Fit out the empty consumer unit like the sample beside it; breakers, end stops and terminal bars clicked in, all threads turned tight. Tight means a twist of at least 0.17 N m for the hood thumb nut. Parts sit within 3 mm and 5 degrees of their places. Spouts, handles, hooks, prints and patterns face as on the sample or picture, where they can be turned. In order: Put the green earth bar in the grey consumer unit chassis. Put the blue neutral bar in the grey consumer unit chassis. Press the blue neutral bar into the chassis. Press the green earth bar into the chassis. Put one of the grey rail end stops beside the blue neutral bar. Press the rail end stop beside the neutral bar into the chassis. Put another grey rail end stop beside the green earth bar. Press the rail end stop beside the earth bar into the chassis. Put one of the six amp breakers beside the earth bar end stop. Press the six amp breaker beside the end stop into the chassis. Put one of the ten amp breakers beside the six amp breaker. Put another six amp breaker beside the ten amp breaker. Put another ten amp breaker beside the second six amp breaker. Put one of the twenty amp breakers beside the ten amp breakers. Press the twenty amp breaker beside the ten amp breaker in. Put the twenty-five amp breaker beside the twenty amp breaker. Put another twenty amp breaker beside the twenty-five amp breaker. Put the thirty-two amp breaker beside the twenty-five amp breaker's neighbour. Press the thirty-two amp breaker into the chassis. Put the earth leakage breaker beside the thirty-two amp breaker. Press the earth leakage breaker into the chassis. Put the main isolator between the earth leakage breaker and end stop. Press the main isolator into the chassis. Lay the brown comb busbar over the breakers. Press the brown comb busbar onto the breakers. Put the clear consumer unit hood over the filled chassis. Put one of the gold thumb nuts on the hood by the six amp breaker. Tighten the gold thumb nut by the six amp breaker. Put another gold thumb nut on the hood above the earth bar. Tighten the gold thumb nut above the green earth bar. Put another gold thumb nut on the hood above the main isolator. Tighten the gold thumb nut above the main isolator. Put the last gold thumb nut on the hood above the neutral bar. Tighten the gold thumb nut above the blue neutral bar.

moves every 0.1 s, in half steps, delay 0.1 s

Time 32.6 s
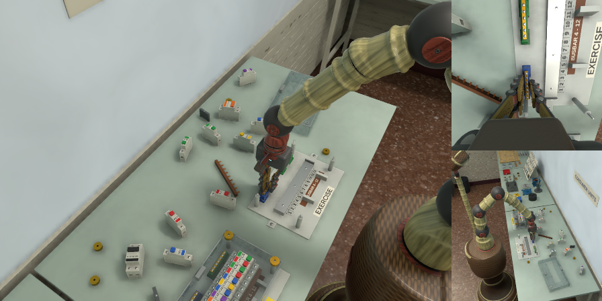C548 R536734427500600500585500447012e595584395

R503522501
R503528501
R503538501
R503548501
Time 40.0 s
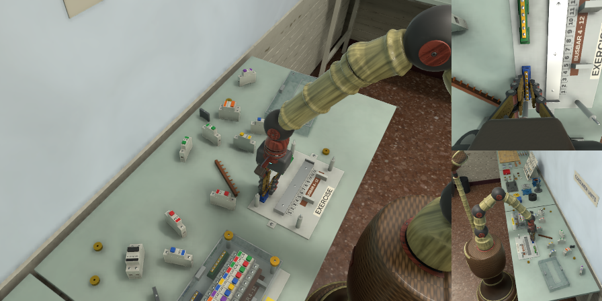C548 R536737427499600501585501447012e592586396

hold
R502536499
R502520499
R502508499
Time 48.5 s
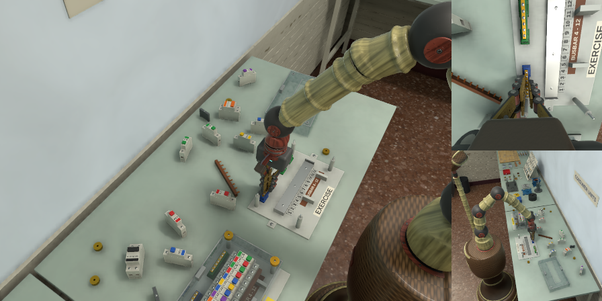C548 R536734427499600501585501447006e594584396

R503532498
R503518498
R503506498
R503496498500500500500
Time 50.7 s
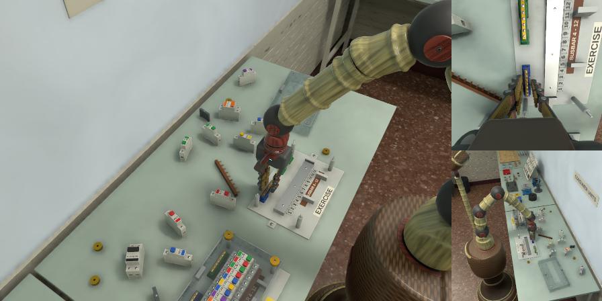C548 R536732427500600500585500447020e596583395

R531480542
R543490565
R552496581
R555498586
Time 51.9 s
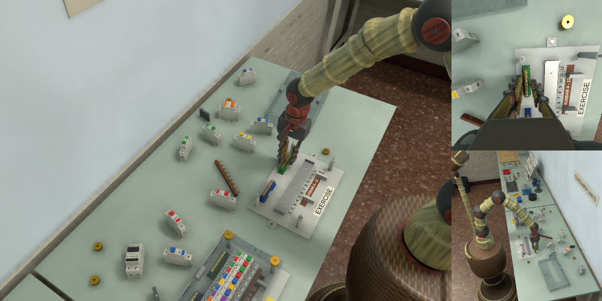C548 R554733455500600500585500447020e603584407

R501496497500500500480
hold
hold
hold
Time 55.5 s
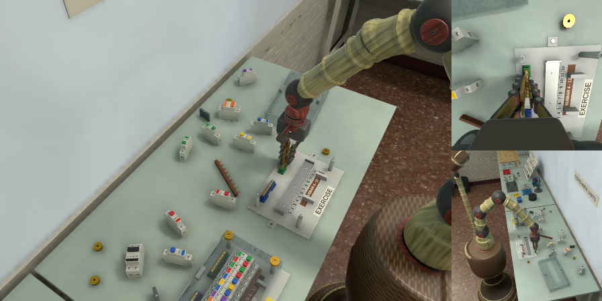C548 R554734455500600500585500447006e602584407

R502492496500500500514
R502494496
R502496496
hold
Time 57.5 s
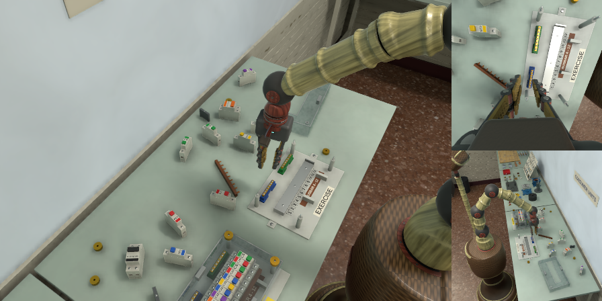C548 R533711430501600501594500465027e604576390

R416498396497476502500
R415498397497476502500
R416500399499474503500
R417500398499474503500
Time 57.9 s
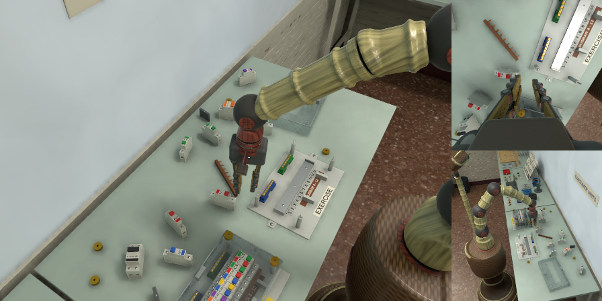C548 R515711408501600501599499483027e595579384

R417498398497476502500
R418498399497476502500
R417500400498476501500
R418500399498474501500
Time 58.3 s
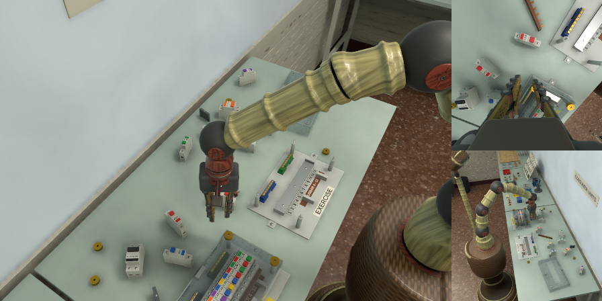C548 R496711386501600501600499502027e583584376

R416498399498474501500
R417498400498476504500
R417498400498476504500
R421500405498476501500
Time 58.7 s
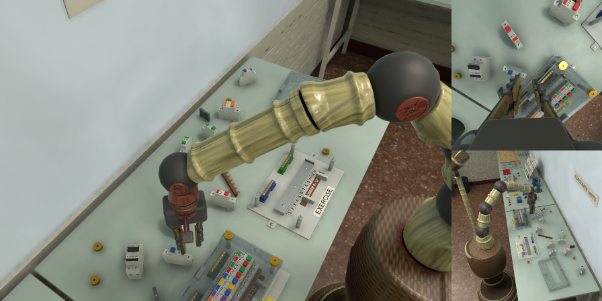C548 R478711364501600501598499520027e570592367

R432502415498476501500
R444510431498478501500
R461526453498486504500
R476544470
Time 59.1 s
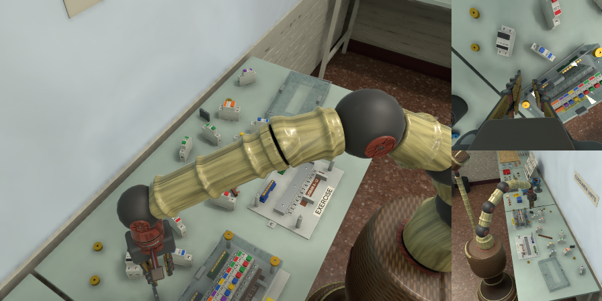C548 R462712346501600501593498537027e559602359

R489554485
R498554497
R504540502
R504520502
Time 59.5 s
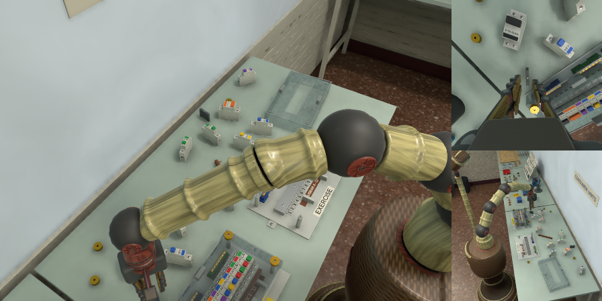C548 R458723341500600500592500539027e553609356

R504504502
R504498502500500500500
hold
hold
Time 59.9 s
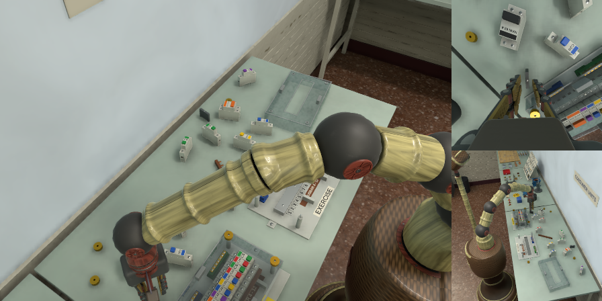C548 R459726341500600500592500539027e553610356

hold
hold
R504496502
R505496504
hold
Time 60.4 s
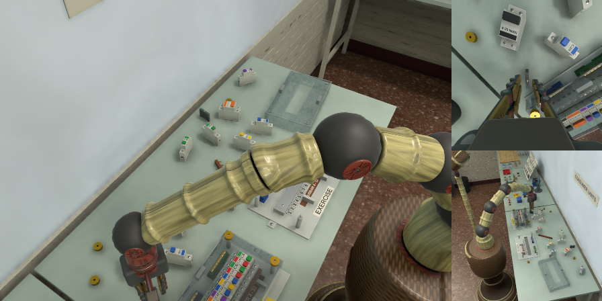C548 R459726342500600500592500539027e553611356

hold
hold
R503506501
R504516502
R504526502
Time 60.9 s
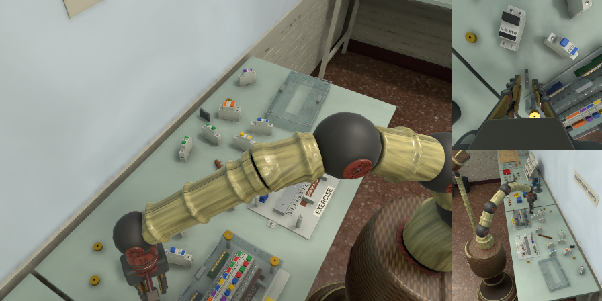C548 R459727342500600500592500539027e552611357

R504526502500500500473
R503524501
R503516501
R504508500
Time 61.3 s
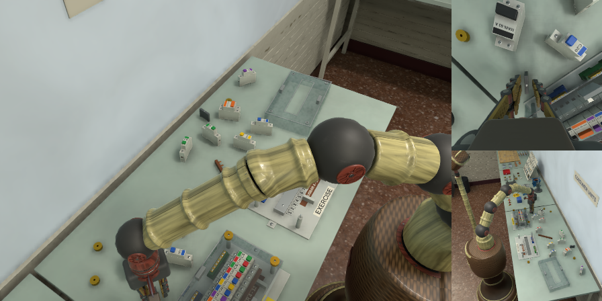C548 R459733342501600500592499539027e551614356

hold
hold
hold
hold
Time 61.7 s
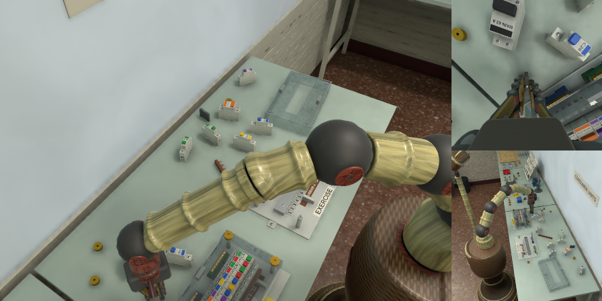C548 R459735342500600500592500539009e550614356

hold
R502478503
R504456502
R503422501
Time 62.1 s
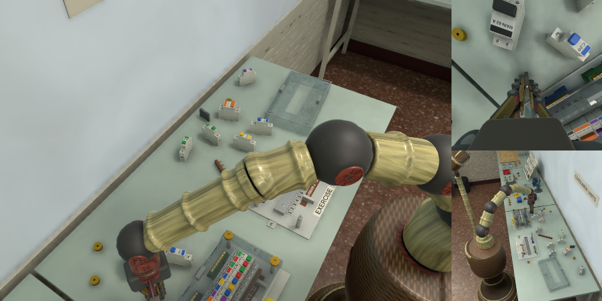C548 R459734342500600500592499539008e551614356

R505400501
R512388509
R528400521500498500500
R553432543500490500500
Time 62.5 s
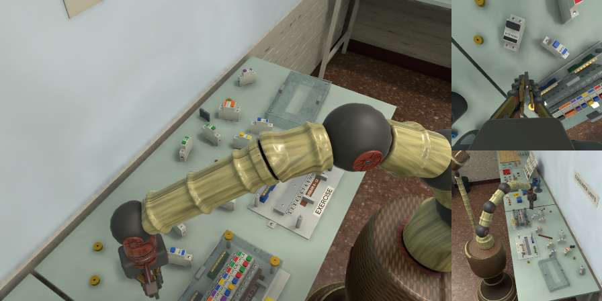C548 R460715343500600500592500539008e557605357

R578468563500482500500
R598490577501478497500
R604494580501478497500
R605496582502478499500
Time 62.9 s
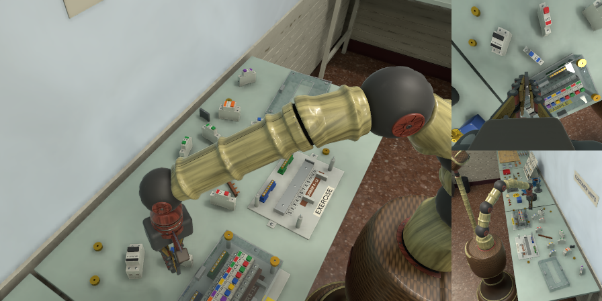C548 R475706355499600500587501549008e570591364

R605498582502478499500
R605498582501478497500
R604498583501480497500
R605496585502480499500
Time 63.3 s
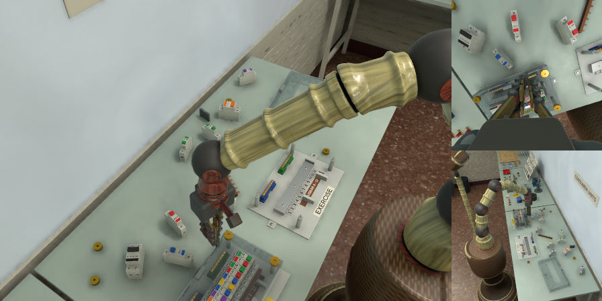C548 R497706372499600499578501563008e587581371

R606496584503478498500
R606496584503478498500
R604498583501478497500
R601498582501480497500
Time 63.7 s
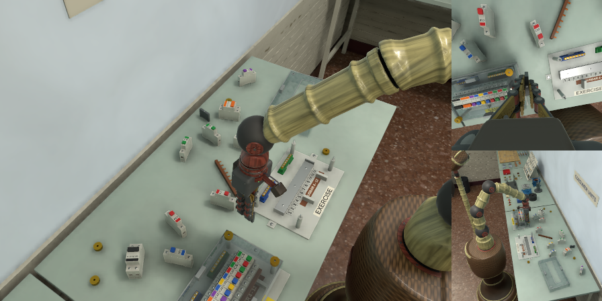C548 R520706390499600500567501574007e604575376

R596500578503480498500
R578508563503482498500
R559522546503486498500
R534544531
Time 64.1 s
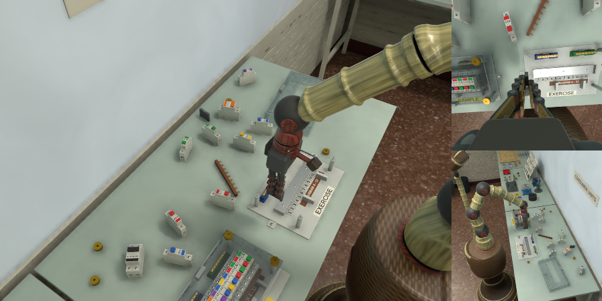C548 R539707405499600499556501583007e617572379

R518558515
R506562506
R504556502500500500500
R503538501
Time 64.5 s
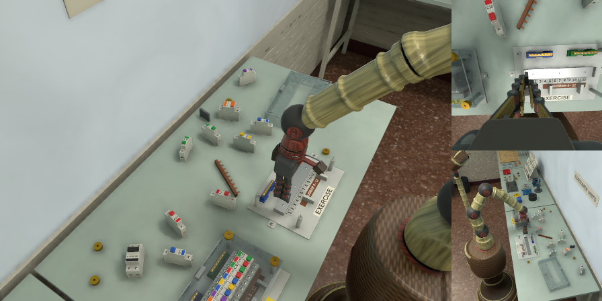C548 R544719409500600500553500585007e612575382

R504520500
R504506500
hold
hold
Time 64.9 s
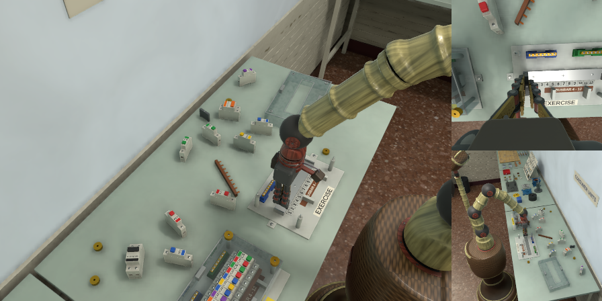C548 R544725409500600500553500585007e608577383

hold
hold
R500498500
hold
hold
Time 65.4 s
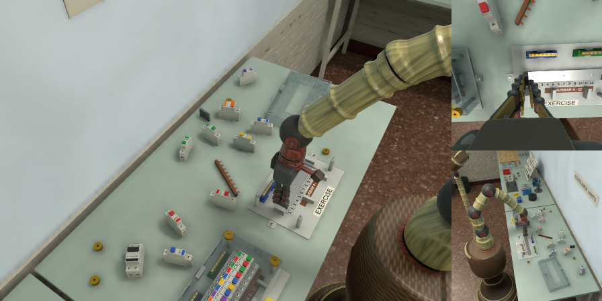C548 R544725409500600500553500585007e608577384

hold
R504510502
R505522504
R504526502
R503522501
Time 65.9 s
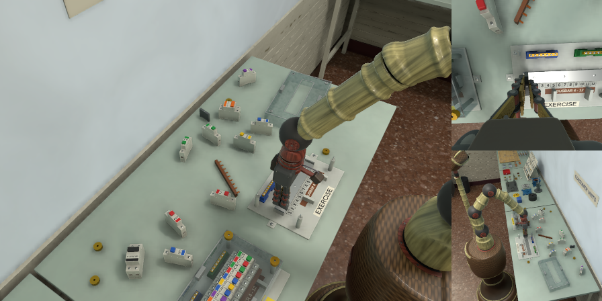C548 R544728409500600500553500585007e606578384

R503516498
R501510497
R501504497
R502502499500500500510
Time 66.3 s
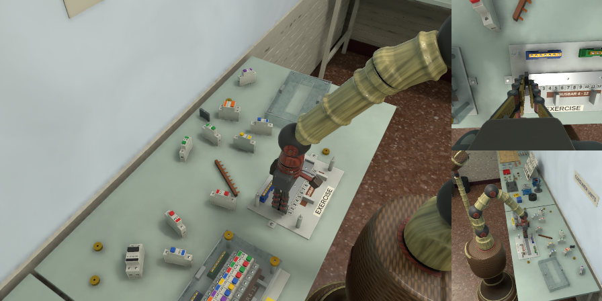C548 R544732409500600500553500585007e603580385

R503500501500500500509
hold
hold
hold
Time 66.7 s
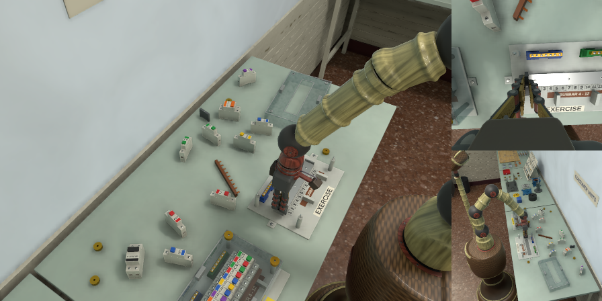C548 R544733409500600500553499585008e602580385

hold
R503496501
hold
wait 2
R503484501
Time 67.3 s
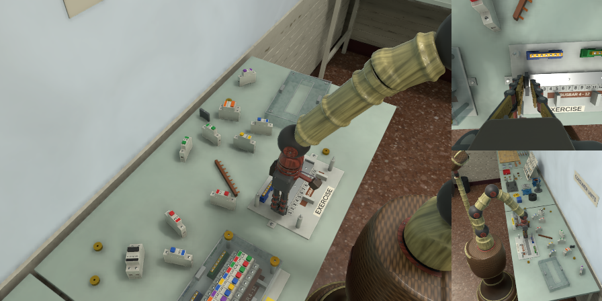C548 R544733409500600500553500585017e602580385

R503472501
R503468501
R502472503
R502482503
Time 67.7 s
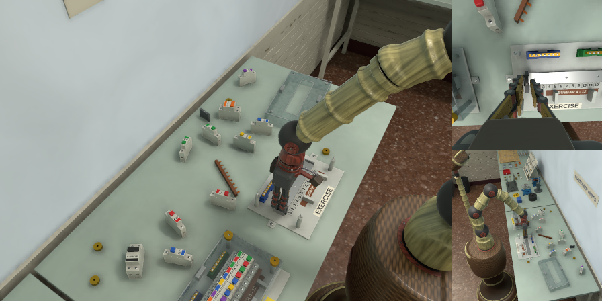C548 R544729409500600500553500585017e605578384

R501492502
hold
R502498499500500500483
hold
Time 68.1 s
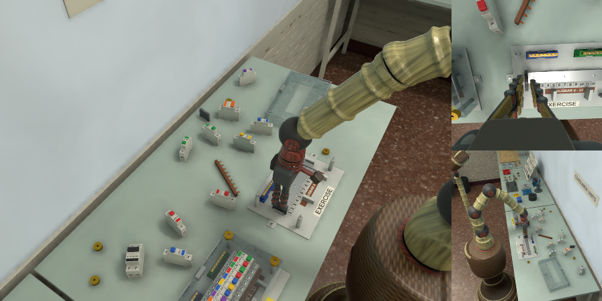C548 R544727409500600500553500585017e606577384

hold
hold
hold
hold
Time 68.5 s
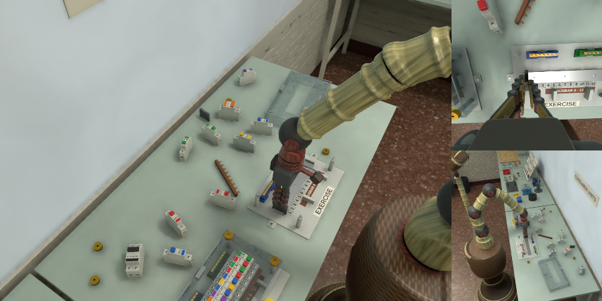C548 R544727409500600500553499585003e606577384

hold
hold
R503504501
R501510502
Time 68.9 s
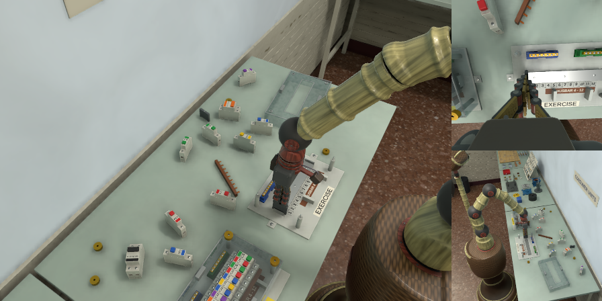C548 R544727409500600500553499585000e606577384

R501518502
R503524501
R503536501
R503544501
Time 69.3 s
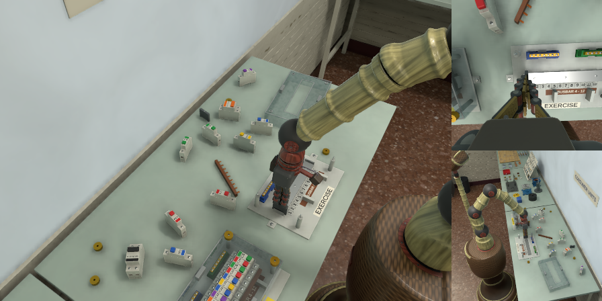C548 R544728409500600500553500585000e605578385

R503534501
R503518501
R503502501
R503488501
